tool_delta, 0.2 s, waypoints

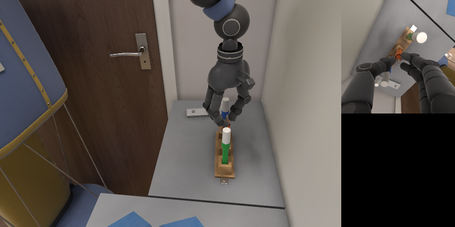R 119 443 551, 1 100 -1, -93 0 -38, 11, tips 0 -18 177, 15 16 178, -15 16 178. Camera 590, -6 60 80, 100 9 0

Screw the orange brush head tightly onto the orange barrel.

R499501499501500446500t500501499i500500500m500500500
